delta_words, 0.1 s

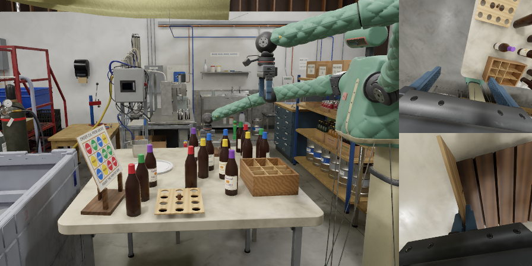R 58 601 2453, -1 100 0, 100 1 -4, 4. L 268 120 1350, 0 100 0, -4 0 100, 110. Base. Camera 667, 0 20 98, 100 1 0

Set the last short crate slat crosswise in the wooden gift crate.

R up 9 tipaway 0 close 4 L right 0 B500500500
